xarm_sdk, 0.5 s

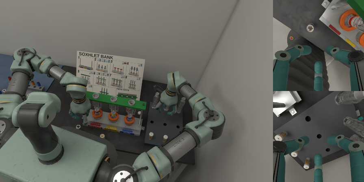R 556 -279 151, 0 1 -100, 64 -77 0, 44, tips 0 -30 146, 26 15 146, -26 15 146. L 327 102 166, 0 0 -100, 97 -22 0, 35, tips 0 26 146, 22 -13 146, -22 -13 146. Base. Camera -136 -253 1008, 66 14 -74, 32 -94 10
right.set_servo_cartesian([556.2, -278.9, 150.8, -179.8, -0.5, 39.7])
right.set_gripper_position(260)
right.move_thumb(0.0, -30.2, 146.2)
right.move_index(25.9, 14.5, 146.2)
right.move_middle(-25.5, 14.5, 146.1)
left.set_servo_cartesian([327.5, 101.6, 166.0, 179.9, 0.1, 77.1])
left.set_gripper_position(209)
left.move_thumb(0.0, 25.6, 146.3)
left.move_index(22.4, -12.7, 146.2)
left.move_middle(-21.8, -12.6, 145.9)
base.move(0.0, 0.0, 0.0)

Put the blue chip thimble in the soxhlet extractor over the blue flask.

right.set_servo_cartesian([556.1, -278.3, 150.9, -179.8, -0.4, 39.7])
right.move_thumb(0.0, -30.3, 146.2)
right.move_index(25.2, 14.7, 146.1)
right.move_middle(-25.7, 14.5, 146.1)
left.set_servo_cartesian([332.1, 147.8, 91.7, 180.1, 0.2, 70.3])
left.set_gripper_position(218)
left.move_thumb(0.0, 26.5, 146.8)
left.move_index(23.3, -12.8, 147.2)
left.move_middle(-22.6, -13.5, 146.9)
base.move(0.0, 0.1, 0.0)
